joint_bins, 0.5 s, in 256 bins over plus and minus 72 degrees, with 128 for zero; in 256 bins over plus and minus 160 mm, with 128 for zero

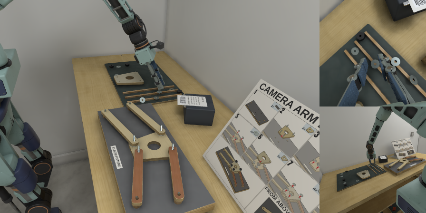R joints 5 49 14 95 -64 26 -94, 666 -11 63, 40 -21 -89, -47 -88 0, 30. Torso joints 441. Base. Camera 302 -897 541, 33 78 -53, 93 -36 5

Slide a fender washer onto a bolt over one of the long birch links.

127 130 127 127 127 127 130 55 128 128 128 128
